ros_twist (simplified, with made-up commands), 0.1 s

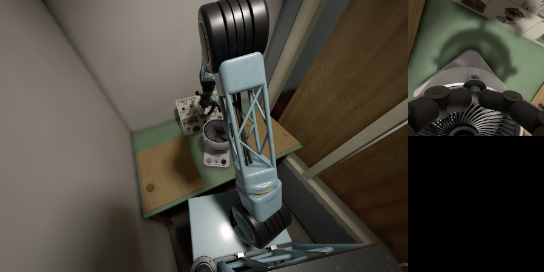R 702 51 1051, 2 -3 -100, 59 -81 3, 7, tips 0 -17 158, 30 95 176, 0 13 161, -30 95 176. Base. Camera 14 191 1700, 61 -10 -78, -16 -99 0

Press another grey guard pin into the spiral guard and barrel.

twist: {linear: {x: 0.001, y: 0.001, z: -0.051}, angular: {x: 0.00, y: 0.00, z: 0.00}}
gripper: {position: 0.000}
thumb: {thumb_x: 0.000, thumb_y: 0.000, thumb_z: 0.000}
index: {index_x: 0.000, index_y: 0.000, index_z: 0.000}
middle: {middle_x: 0.000, middle_y: 0.000, middle_z: 0.000}
ring: {ring_x: 0.000, ring_y: 0.000, ring_z: 0.000}
cmd_vel: {linear: {x: 0.000, y: 0.000}, angular: {z: 0.00}}
